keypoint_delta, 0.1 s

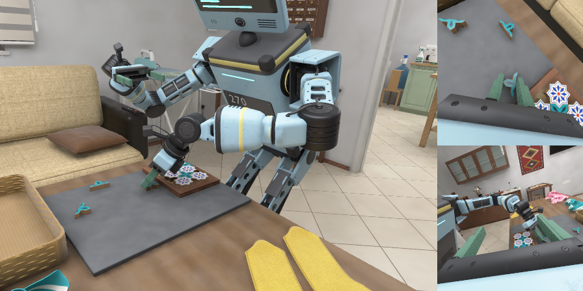R -224 159 989, 70 7 -71, -71 6 -70, 110. L -175 403 764, -57 81 10, 16 0 99, 27. Base. Camera 442, 2 35 94, 100 -6 0

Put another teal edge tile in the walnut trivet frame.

L501485500500500496500500505
